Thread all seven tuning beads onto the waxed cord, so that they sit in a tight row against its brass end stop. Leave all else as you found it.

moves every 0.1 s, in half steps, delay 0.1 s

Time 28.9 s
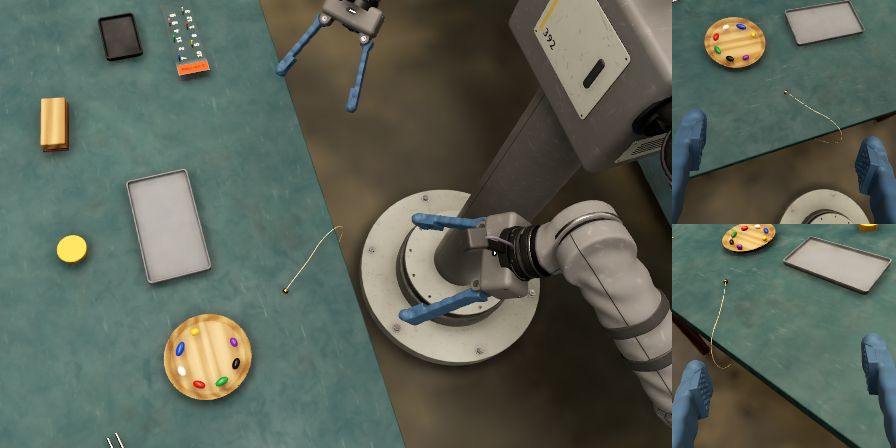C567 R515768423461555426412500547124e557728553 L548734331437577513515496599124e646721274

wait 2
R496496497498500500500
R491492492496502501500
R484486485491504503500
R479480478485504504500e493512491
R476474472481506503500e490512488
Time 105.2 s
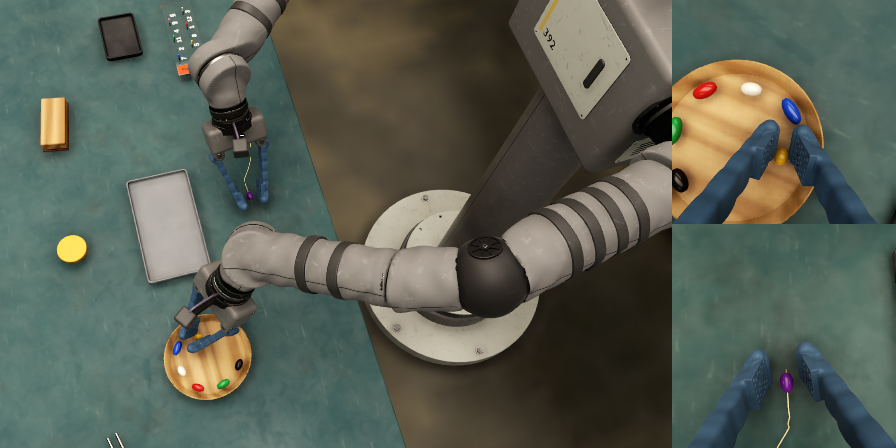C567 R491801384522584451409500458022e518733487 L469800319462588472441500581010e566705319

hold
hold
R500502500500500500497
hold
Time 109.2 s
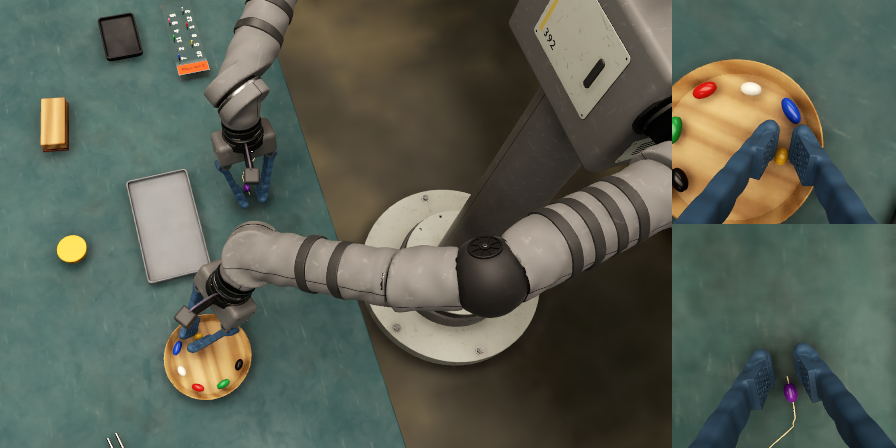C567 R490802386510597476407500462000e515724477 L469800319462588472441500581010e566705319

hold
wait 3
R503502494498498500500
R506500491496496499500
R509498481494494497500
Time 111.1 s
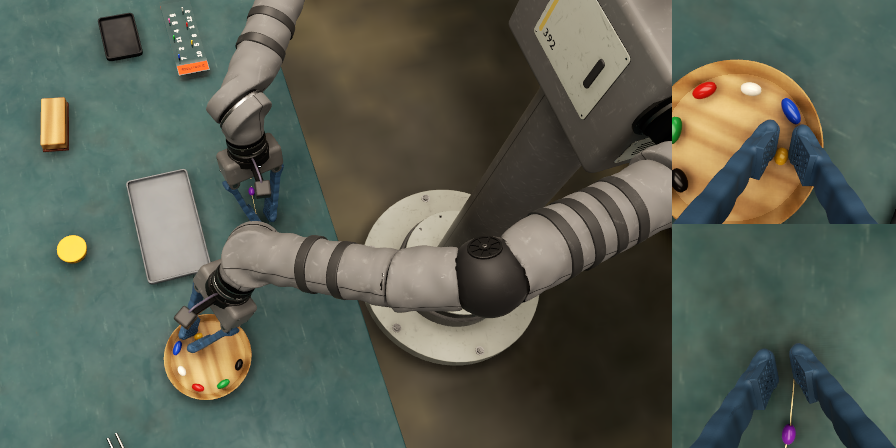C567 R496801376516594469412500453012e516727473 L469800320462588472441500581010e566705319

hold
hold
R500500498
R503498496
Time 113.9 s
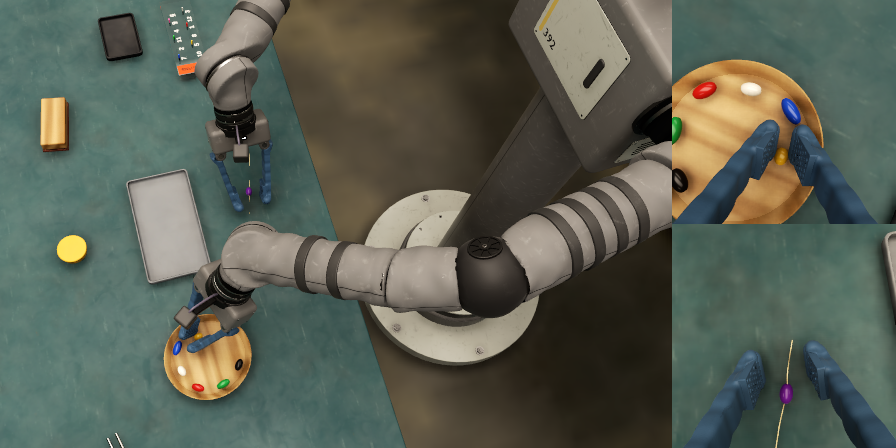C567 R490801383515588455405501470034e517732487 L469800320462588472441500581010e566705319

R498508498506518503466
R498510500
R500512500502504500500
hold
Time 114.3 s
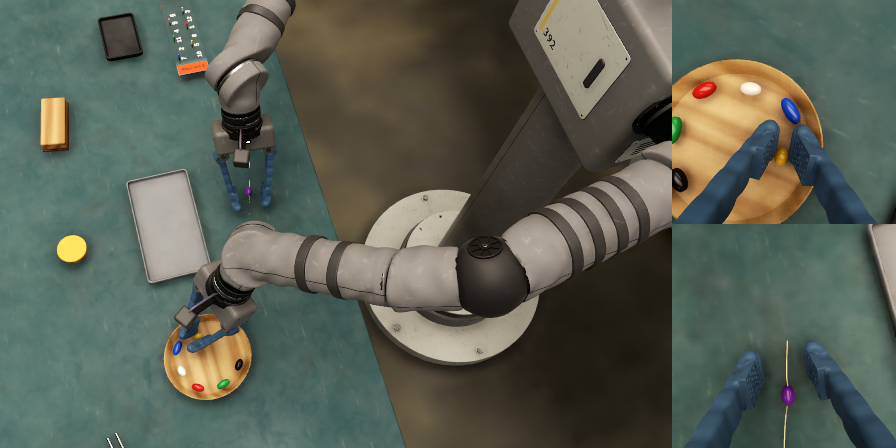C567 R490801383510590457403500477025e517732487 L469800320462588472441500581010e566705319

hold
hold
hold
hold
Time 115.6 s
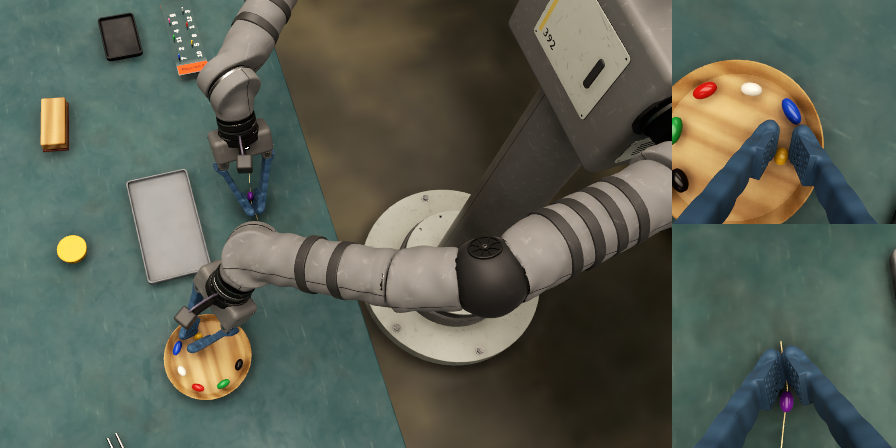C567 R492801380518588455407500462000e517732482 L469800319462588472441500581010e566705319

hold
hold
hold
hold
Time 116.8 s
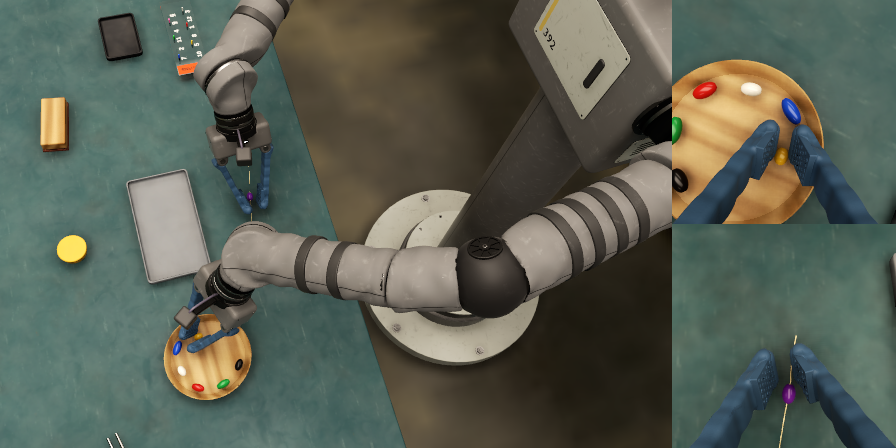C567 R491799382520586452408500461016e518733487 L469800320462588472441500581010e566705319

hold
hold
hold
hold
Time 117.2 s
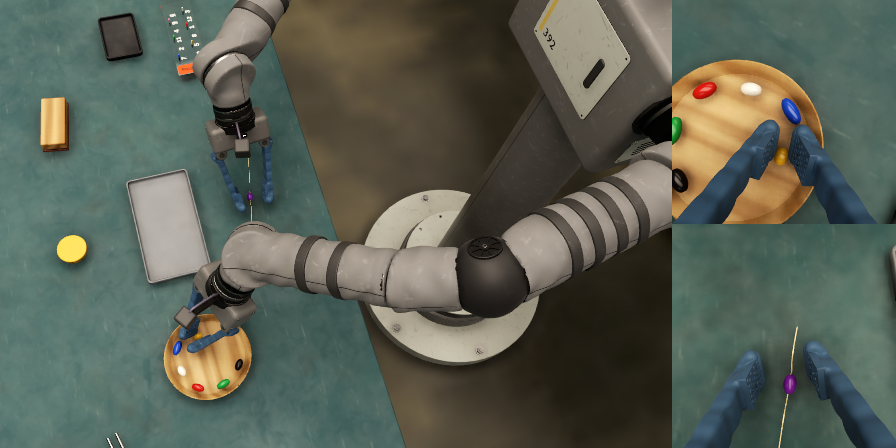C567 R491800383521585451408500461034e518733488 L469800319462588472441500581010e566705319

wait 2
R498502500496508499488 L500494502
R496502501494516499500 L501484504
R494504501488528496500 L506472511500508500500
R494504501487536496500 L511464518500518500500
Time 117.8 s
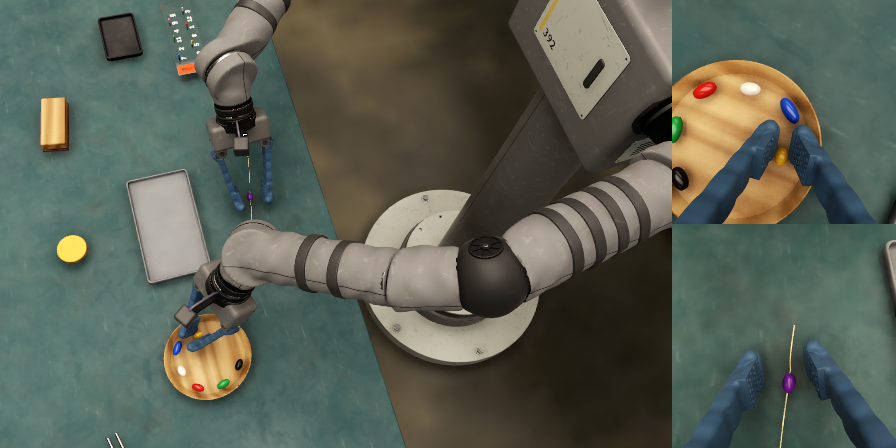C567 R491800383518584448406499466034e519734489 L469799320462588473441500581010e566704319

R494506501487534496500 L518462527502530502500
R496502501488528498500 L522464538502540502500
R498502500492516499500 L526470543501544504500
R498502500496508499484 L529476547502548502500
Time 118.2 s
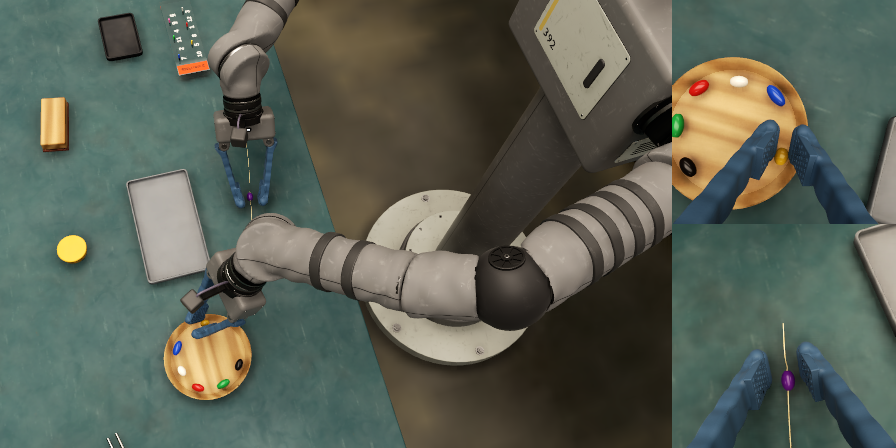C567 R490800384510579440401500484022e521738496 L472793325457588480456499590010e569698314

L530480550502548502500
L532482550502548502500
R500500500 L532484552501548504500
R500500500500500500497 L532488552503548505500
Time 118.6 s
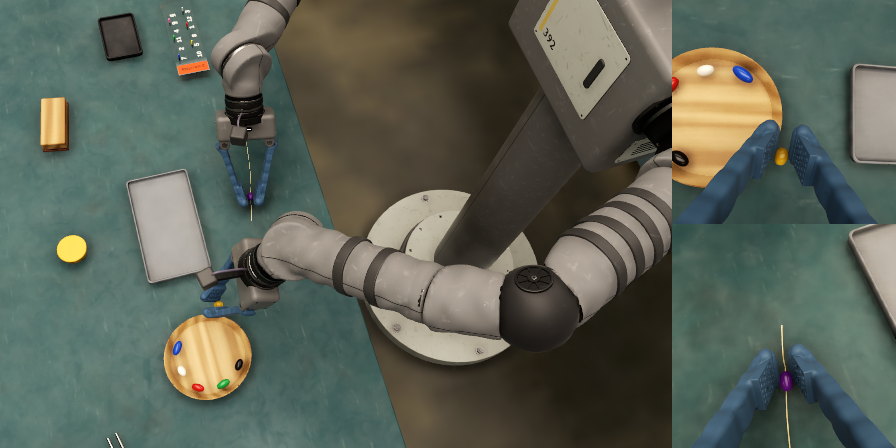C567 R490800384509579439401500486009e522740497 L477789334451587494486498599010e576693305

L532492554504548503500e527492472
L532494554502548502500e522494477
R504496501496494499500 L532496554502548502500e520496479
R510494504494488499500 L532496554502550502500e520502479
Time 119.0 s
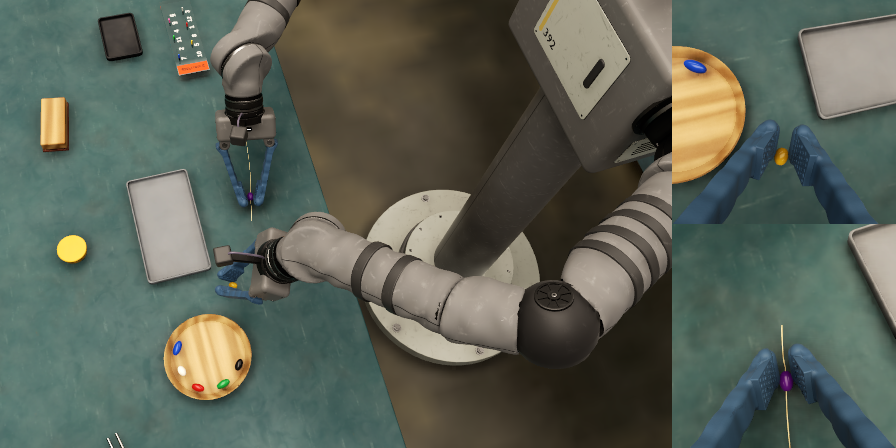C567 R490800384509578438401500485009e522740497 L483788343450586509514498599010e580692301

R517492507488482496500 L532498552504550503500e519506481
R525492510487476496500 L534500552503548505500
R528494513483472495500 L534502554501548504500
R531494511483470495500 L534504554501548504500
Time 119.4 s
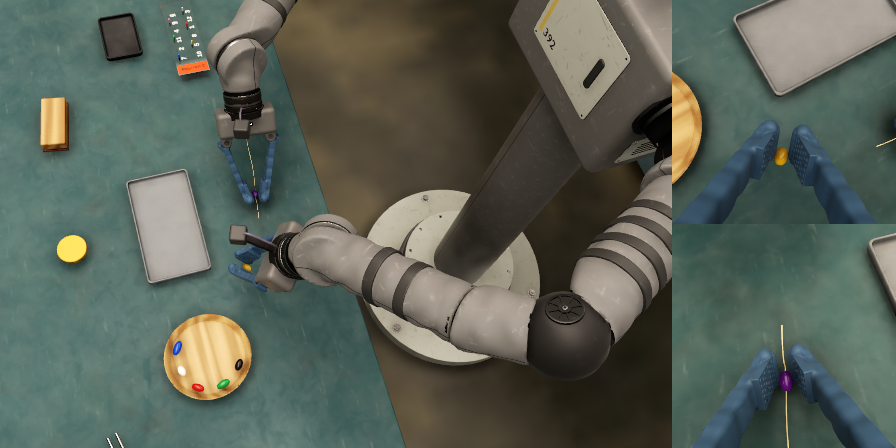C567 R493799385518574435404500473009e523741499 L488787352452585524541497591010e583694298

R527498510485474495500 L534506554502548502500
R519498507488480496500 L534508554502548502500
L534510552502548502500
L532512552503550505500
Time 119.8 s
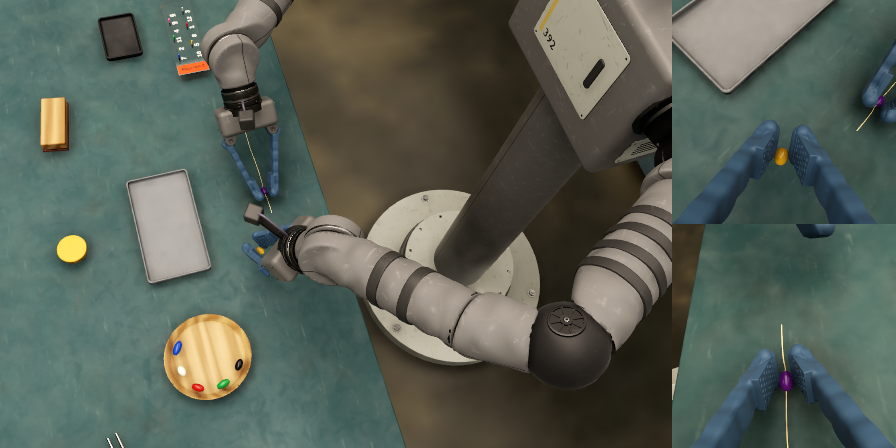C567 R497799387528568433408500461009e524743500 L494788361459584536564498577010e584697297

R502500500 L532518550503550505500
L530520550501550504500
L528524549502548502500
L525528549502546502500
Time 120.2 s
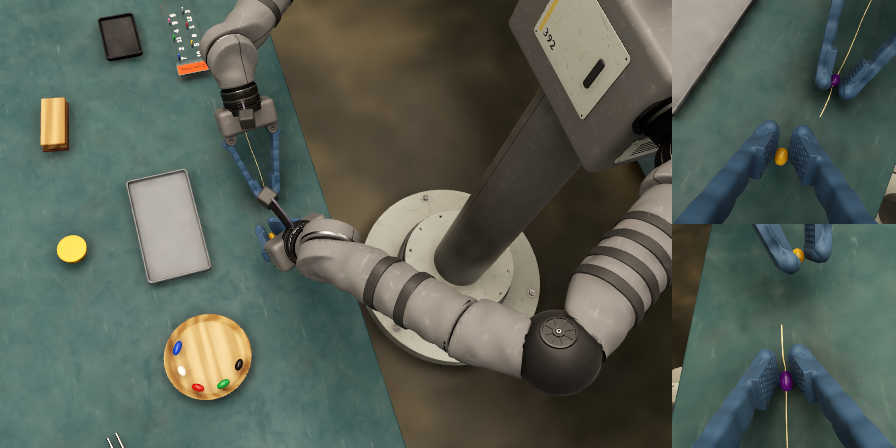C567 R497799387529568433408500461009e524743500 L499792369470583547583499555010e583704297

L520534540502538502500
L513534531502530502500
L507528521502518502500
L504524511
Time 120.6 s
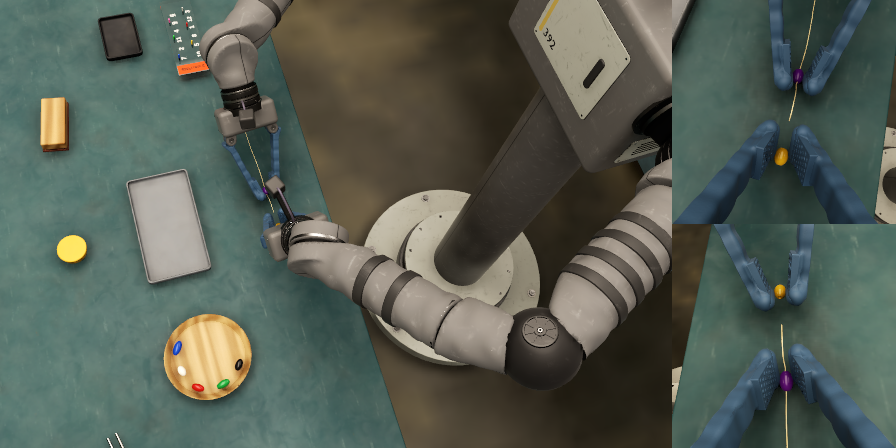C567 R497799387529568433408500461009e524743500 L502797375478582553592500538010e581711299

L501520504
L500518502
L500514500
L500510500500500500510
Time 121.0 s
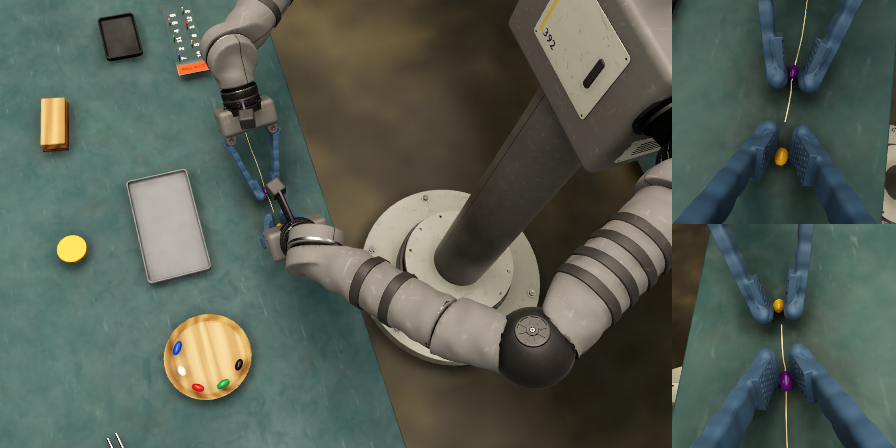C567 R497799387529568433408500461009e524743500 L502800375479582554593500537010e581713300

L500506500
hold
hold
hold
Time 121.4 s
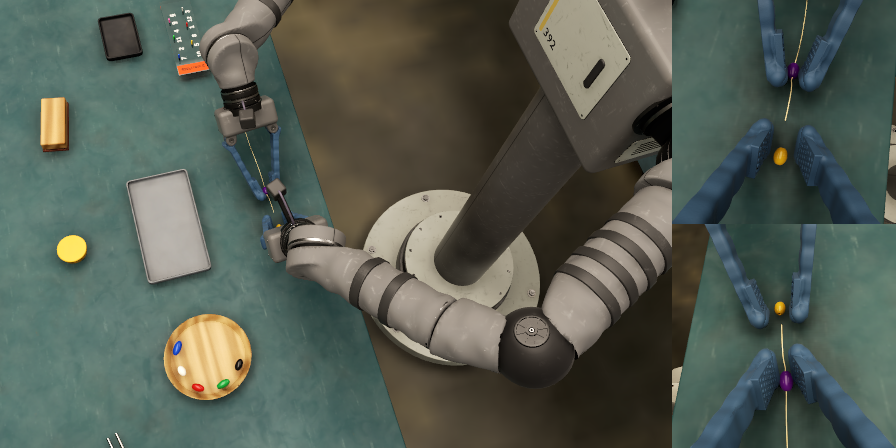C567 R497799387529568433408500461009e524743500 L502800375479582554593500537019e581714300

hold
hold
L500500500
L500498500
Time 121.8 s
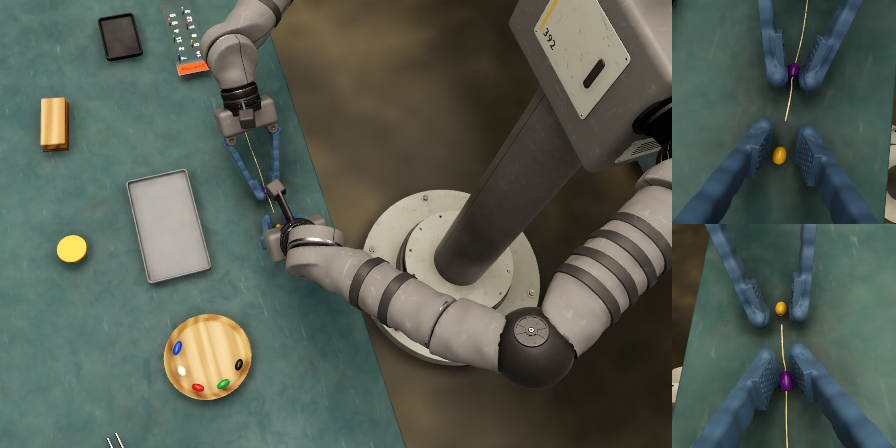C567 R497799387529568433408500461009e524743500 L502800375479582554593500537019e581714300

hold
hold
L500498500
hold
L500498500
L500498500
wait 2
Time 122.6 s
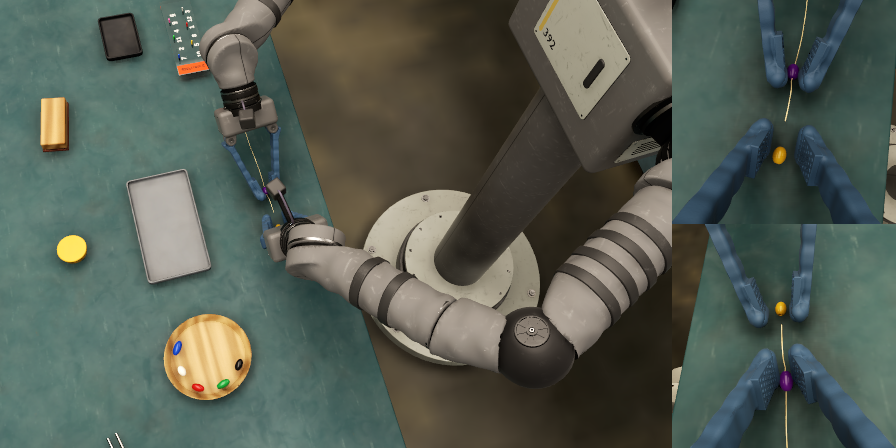C567 R497799387529568433408500461009e524743500 L502800375479582554593500537020e581713300

hold
L497494506506500503500
L494488513513502506500
L490486523523504510500
L487488528529504511500
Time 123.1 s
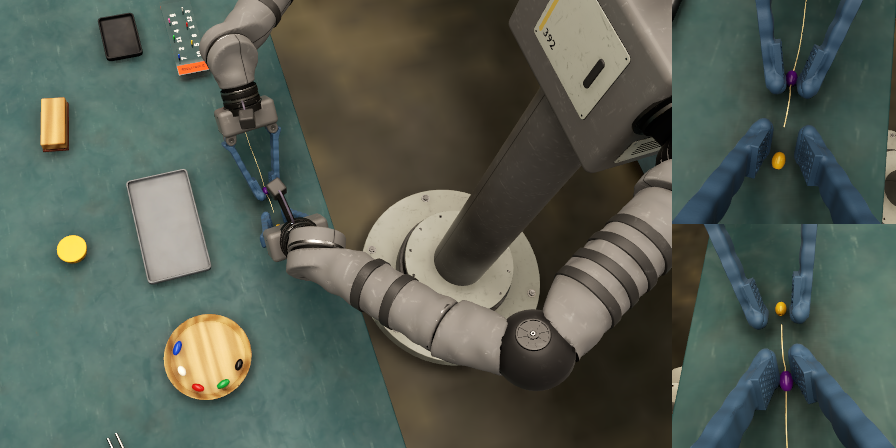C567 R497799387529568433408500461009e524743500 L501798377477578559593500536020e582716299

L485492528529504511500
L488496524523502510500
hold
L497500508508500503500
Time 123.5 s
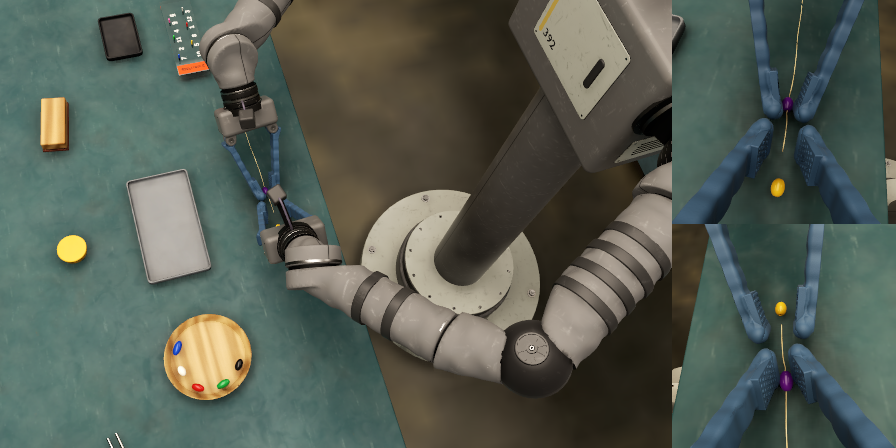C567 R497799387529568433408500461009e524743500 L499797381475568569594500535020e585725299

hold
L500500500502500500480
hold
hold
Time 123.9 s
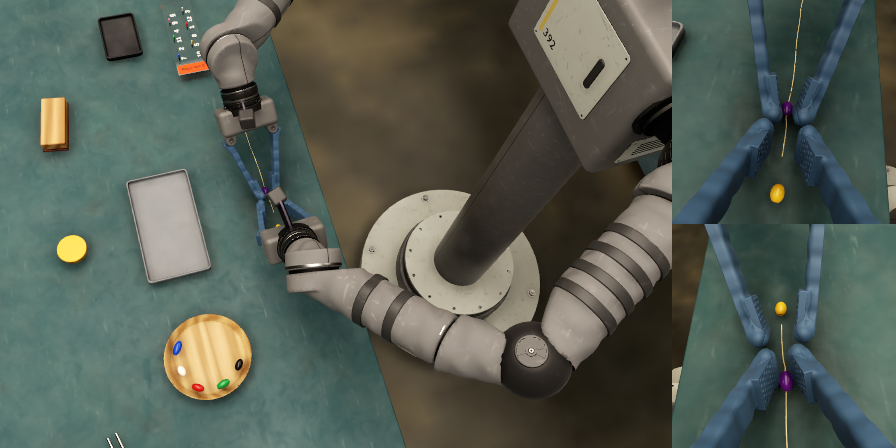C567 R497799387529568433408500461009e524743500 L499797382474567570594500535020e585726299

hold
hold
hold
hold
hold
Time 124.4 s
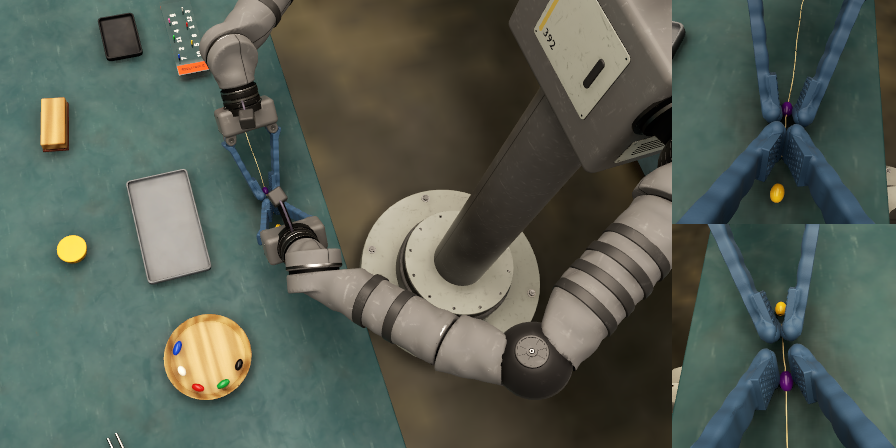C567 R497799387529568433408500461009e524743500 L499797382474567570594500535000e585726299

hold
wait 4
R500502502506500503500 L500504500
R499506506511500506500 L500506498
R497506506515500507500 L503508496
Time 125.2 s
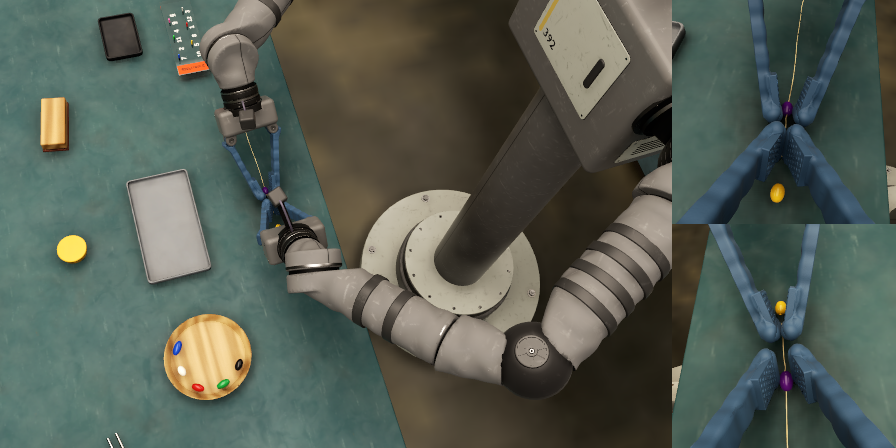C567 R497799387528570434408500461009e524742499 L499798382474567570594500535000e585726299

R497506508515500507500 L503508494
R497506506517500507500 L503508494
R499506508515500507515 L501508496500500500512
R499504504511500506500 L500506498
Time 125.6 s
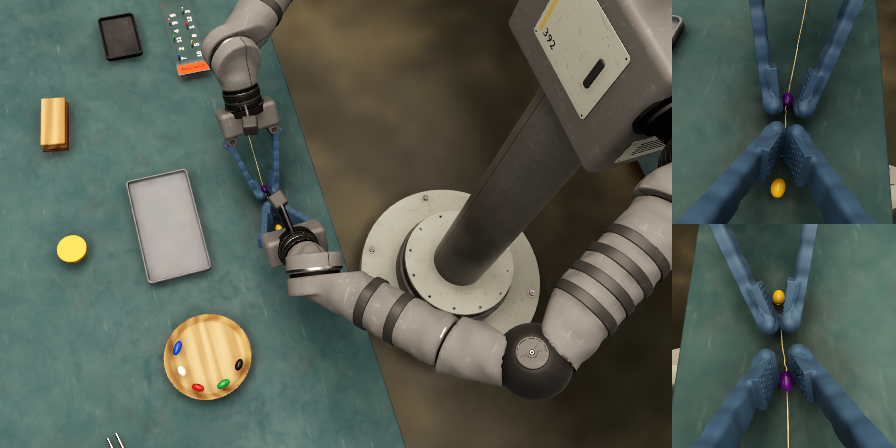C567 R497800388525577441408500461009e522739498 L499799381474567570594500535000e586727299

R499504504
hold
hold
hold
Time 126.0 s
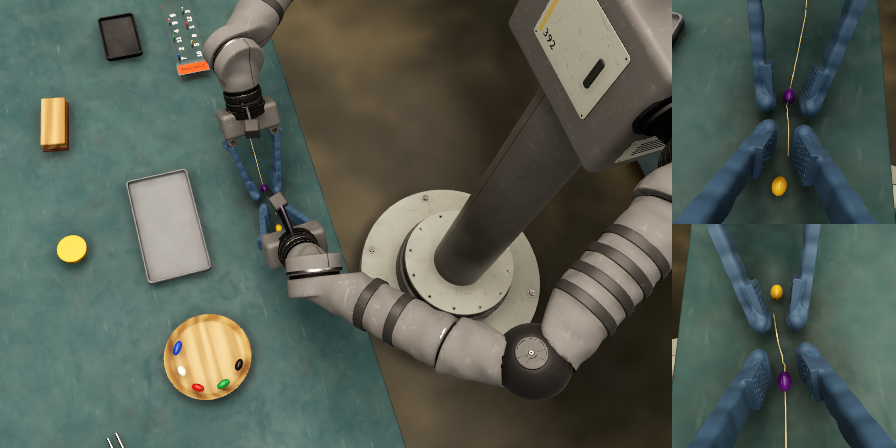C567 R496800388524579443408499461024e521738498 L499800381474567570594500535012e586727299

hold
hold
hold
hold
R502502498502500500500 L500498498
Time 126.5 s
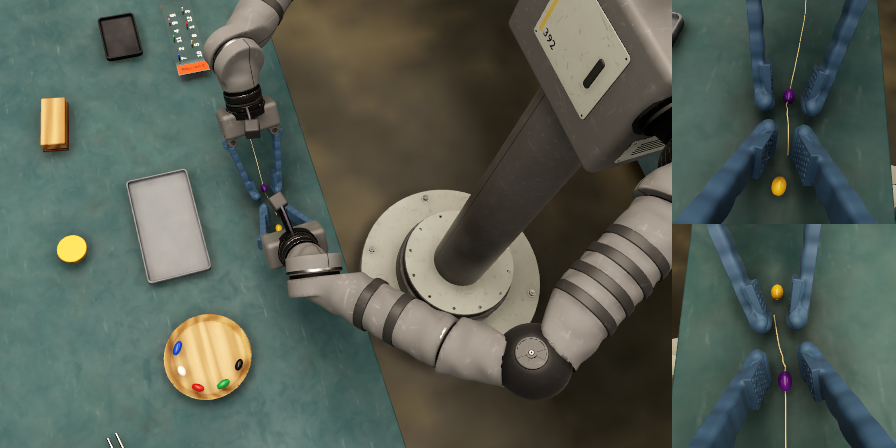C567 R496800388524579443408499461024e521738498 L499800381474567570594500535012e586727299

R505498493506502501500 L501492494
R507496485512506504500 L502484490500500500508
R508496477515508507500 L500472488
R505496479515508507500 L493464483498500500500
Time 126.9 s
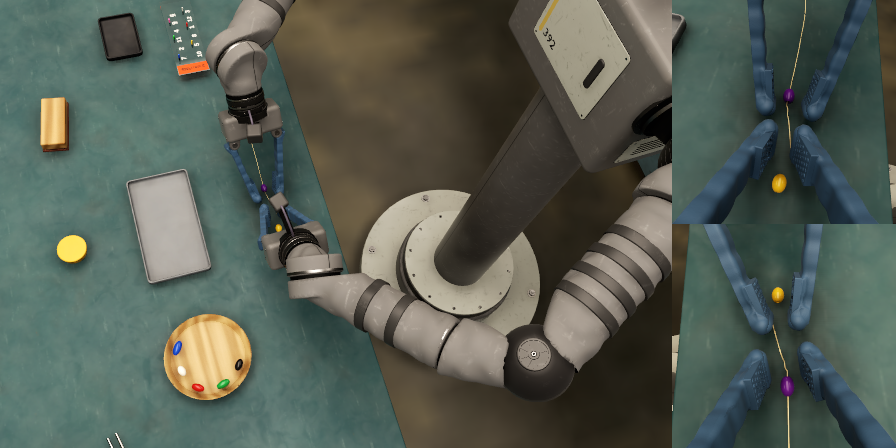C567 R497800387522581446407500462024e521737497 L500798380474567570594500535012e586726298

R505498485 L473462465495502495500
L454466446489502490500
L439478429484504483500
L434490420479504478500
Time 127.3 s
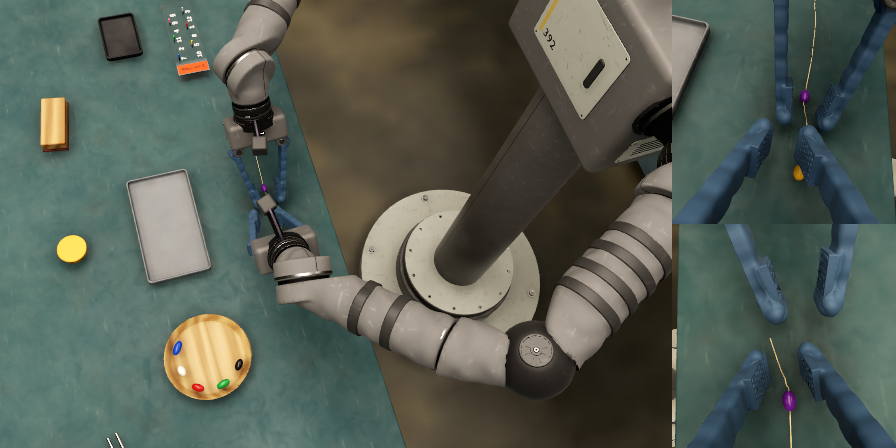C567 R498800385519584450406500465024e519735493 L493792372478571567594497534020e582720300

L433500416476504474500
L434506418476504474500
L446506433479504478500
L459506451484502485500
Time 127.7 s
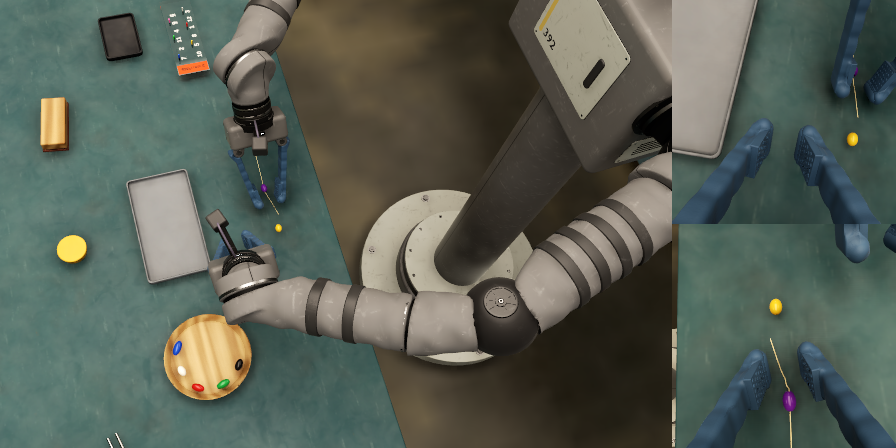C567 R498800384519584450406500465024e519735493 L483792358491581558594488532020e569717315

L476502472489502492500
hold
hold
hold
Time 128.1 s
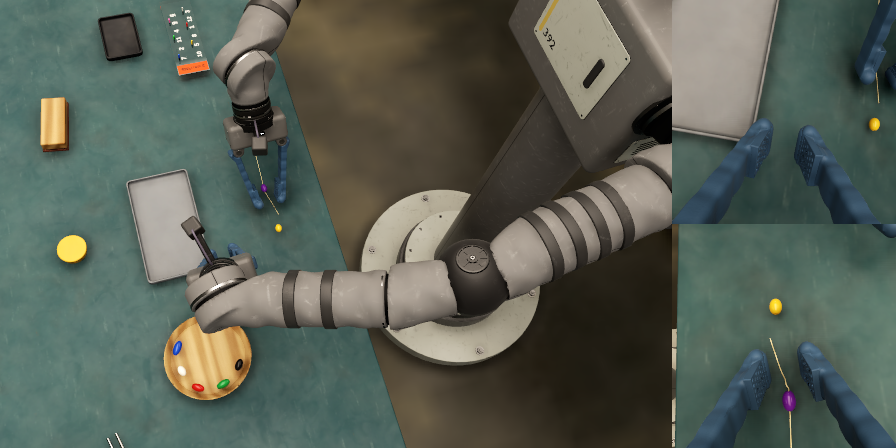C567 R498800384519584450406500465024e519735493 L480793355494584555594486532020e564717323

hold
L500502500
hold
hold
L500504500
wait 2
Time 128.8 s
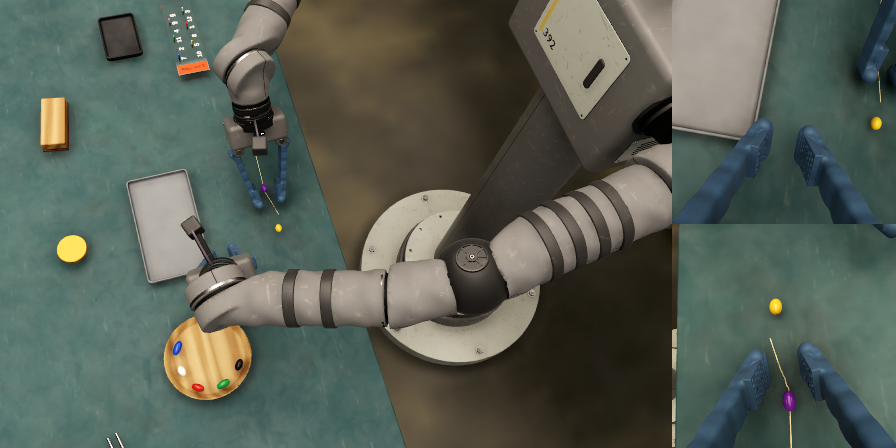C567 R498800385519584450406500465024e519735493 L480793355494584554594486532020e564717324

hold
hold
R502504500506490503500
R504508503510478504500
R504510503513468506500
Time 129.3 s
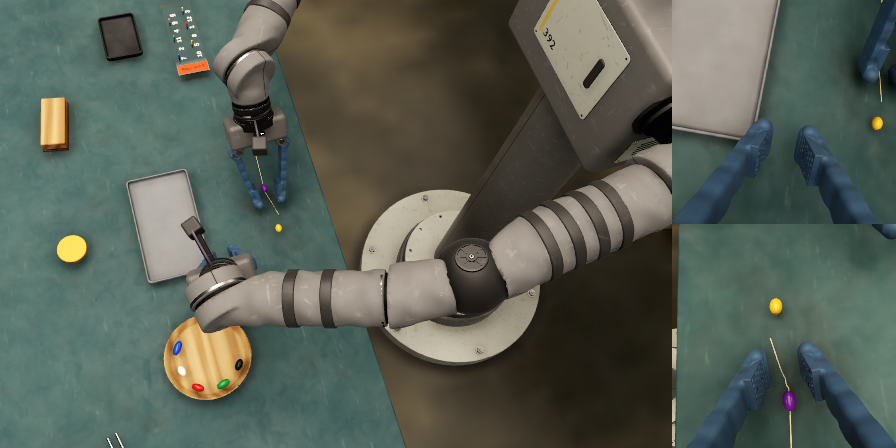C567 R498800385519585451407499462024e519734491 L480793355494584554594486532020e564717324

R504510503513466506476 L500500498
R502510502509474506500
R501510504
hold
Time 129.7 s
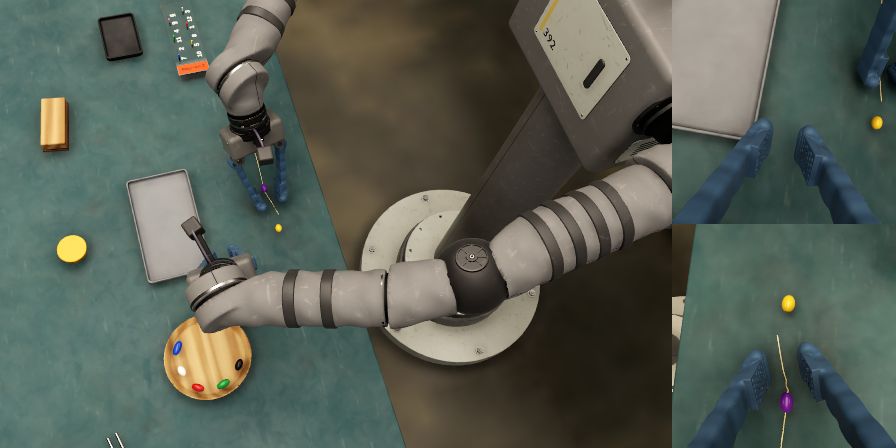C567 R499801385524589461415500447024e517730485 L480793355494584554594486532020e564717324

hold
R498508502
hold
L500500500
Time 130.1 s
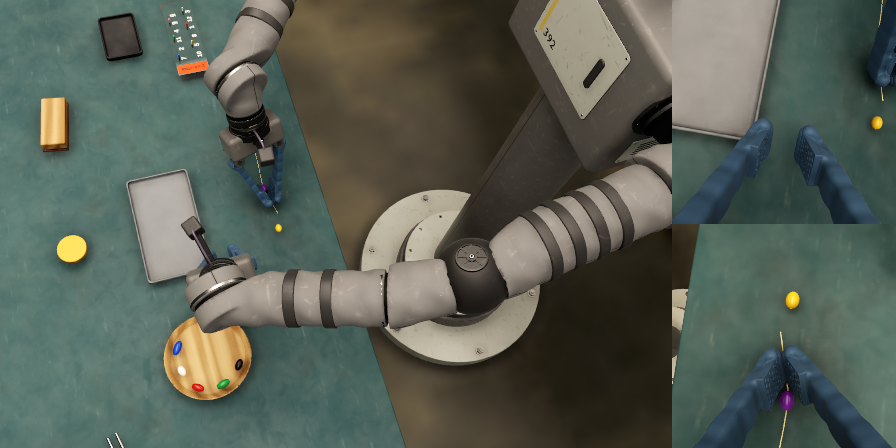C567 R499801385525589461416500446000e517730486 L480793355494584554594486532020e564717324

hold
R498502498498508500500
R501498496494516497500
R504496490490526496500
R506494487487532494500
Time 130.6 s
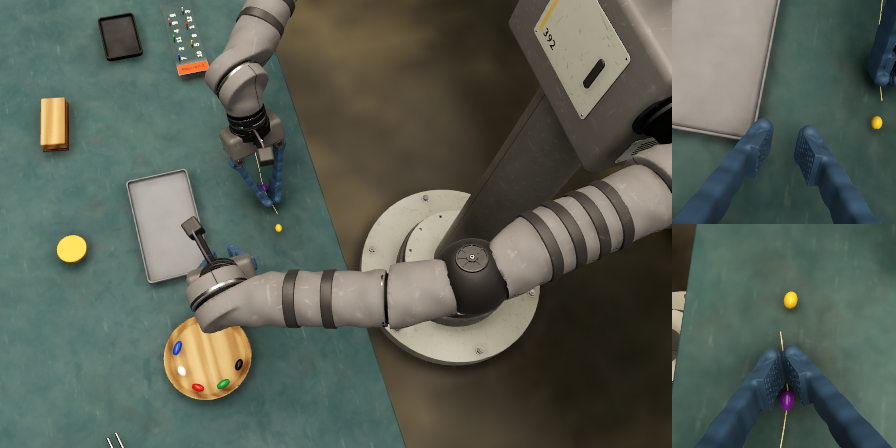C567 R499801385523588459413500450000e517732488 L480793355494584554594486532020e564717323

R507492485485538493500
R507494485485538493500
R506496487487532496500
R508498491490524496500
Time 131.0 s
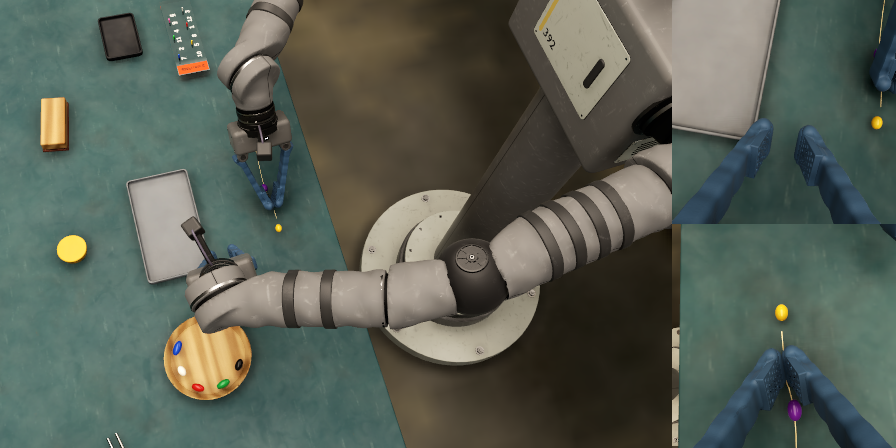C567 R500800383516584448405500469000e520736494 L480793355494584554594486532020e564717323

R503498494
R502500498496506499500
hold
hold
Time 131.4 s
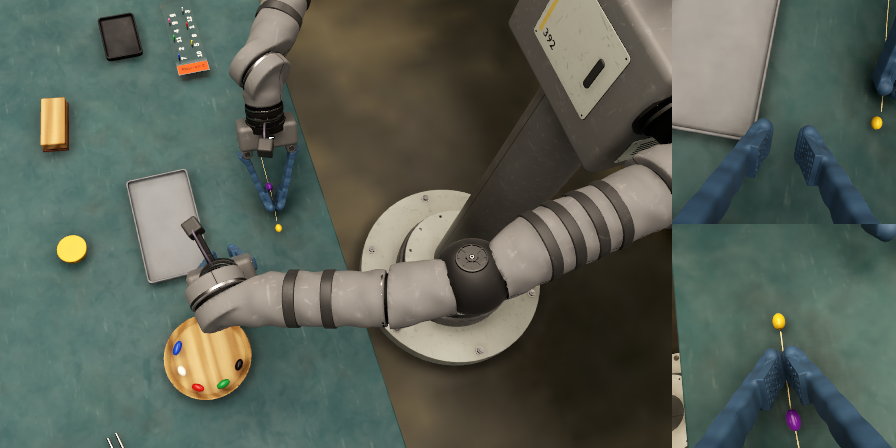C567 R501800382513582444403500477000e521738496 L480793355494584554594486532020e564717324

hold
R500500500508500501500
R500502498518500503500
R501502496521500505500
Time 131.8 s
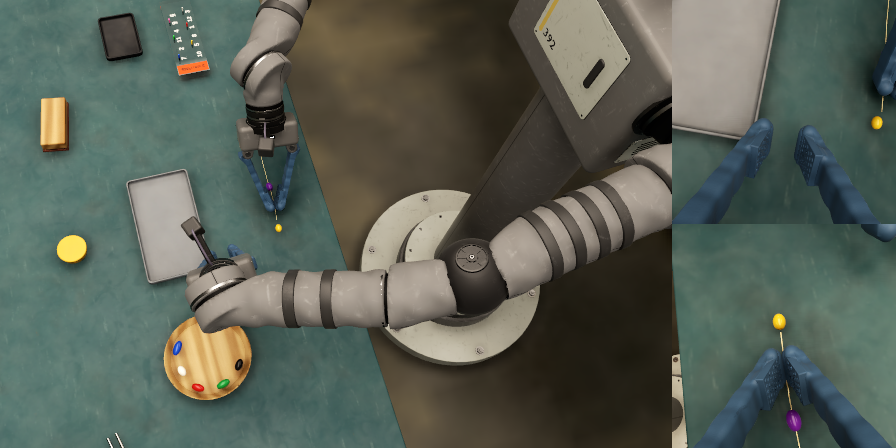C567 R501800382513583445403500477000e520737495 L480793355494584554594486532020e564717324

R501502496521500505500
hold
R500500500508500501500
hold
